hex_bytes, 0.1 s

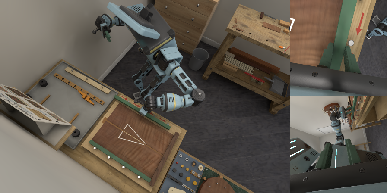R -199 1035 1069, 46 0 -89, 0 100 0, 31. L 76 1176 506, -23 97 13, 51 1 86, 24. Base. Camera 1267, 8 88 47, 100 -9 0

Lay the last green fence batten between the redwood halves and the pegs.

800800800800800800B8F74D8117CC800800800FFF800800800
